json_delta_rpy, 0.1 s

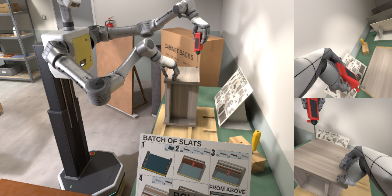R 683 -70 1077, 4 36 -93, 100 -2 3, 24, tips 15 31 134, 24 70 136, 7 71 135, -11 71 132. L 846 144 1226, 8 0 -100, -84 54 -6, 35, tips 12 -10 136, 25 -61 136, 7 -61 137, -11 -53 131. Base. Camera 807 -1200 1509, -20 87 -45, 98 21 -3

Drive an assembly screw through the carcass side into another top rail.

{"left": {"position": {"x": -0.2, "y": 0.0, "z": -1.1}, "grip": 0.20}}
